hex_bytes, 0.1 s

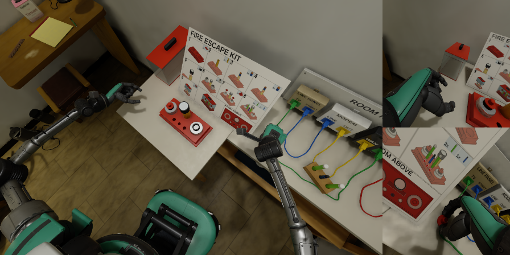R 214 730 195, 1 100 1, 60 -1 80, 24, tips 15 27 124, 24 67 125, 6 67 125, -10 40 66, -21 39 59. L -333 657 398, 79 62 -1, -2 1 -100, 28, tips 15 -17 124, 15 -76 125, 6 -43 74, -10 -40 66, -21 -39 59. Base. Camera 754, -12 94 33, 99 13 0

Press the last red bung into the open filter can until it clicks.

804808800800800800BD67FE7C781680081B80C8008248098008018177FF80081B800800800800800800B68800800800800800800800800800800800800800800800800800800
